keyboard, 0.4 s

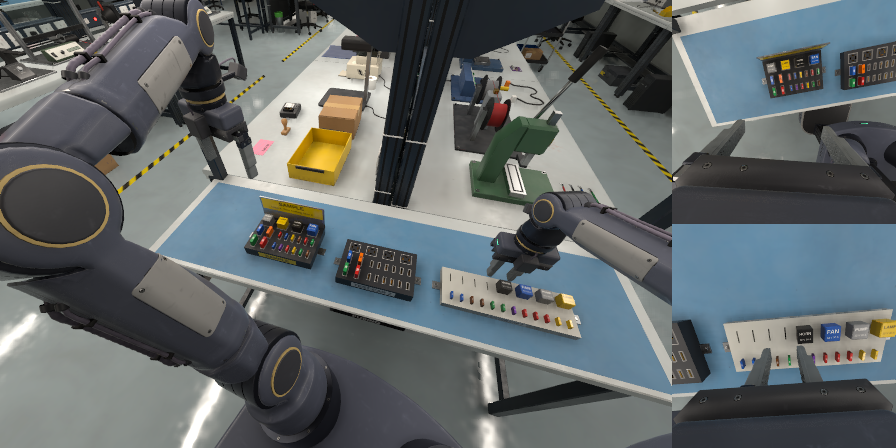R 407 552 316, -1 100 0, 96 1 -27, 36. L -218 312 438, 0 100 0, 85 0 -52, 110. Base. Camera 650, 0 76 65, 100 0 0

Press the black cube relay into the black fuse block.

R> d31 f48 s3
